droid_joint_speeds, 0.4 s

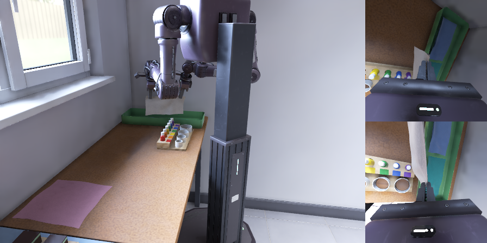R joints 2 25 -50 117 14 -84 -21, 400 -56 223, 39 1 -92, 81 -47 34, 2. L joints -2 1 -18 105 7 -82 72, 494 108 223, 35 -8 -93, 81 -47 34, 2. Torso joints 938. Base. Camera -929 835 606, 78 -53 -33, -56 -83 1

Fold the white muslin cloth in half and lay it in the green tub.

[0.02, 0.02, -0.04, 0.01, 0.01, -0.01, 0.03, 0.97, -0.02, 0.00, 0.01, 0.03, 0.00, 0.00, 0.00, 0.97, 0.000, 0.167, -0.157, -0.448]
